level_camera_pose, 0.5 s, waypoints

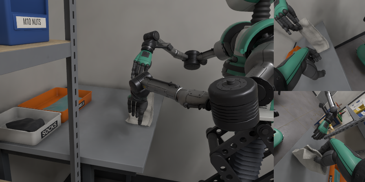R 39 254 1019, -16 99 3, -18 0 -98, 1, tips 18 32 126, 20 50 125, 4 47 125, -12 47 121, -28 90 109. L 32 369 832, -4 99 10, 0 10 -100, 41, tips 15 -19 125, 21 -75 125, 4 -75 126, -13 -75 122, -28 -77 109. Base. Camera 470, 2 29 96, 100 -5 0
R510564505484599503482500402001t500500500i500500500m500500500r500500500l500500500 L508592458496599510500510400041t500500500i500500500m500500500r500500500l500500500 B500500500

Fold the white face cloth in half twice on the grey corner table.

R513575518485599503482500402000t498518494i500489496m500498499 Lt500501499m501500499
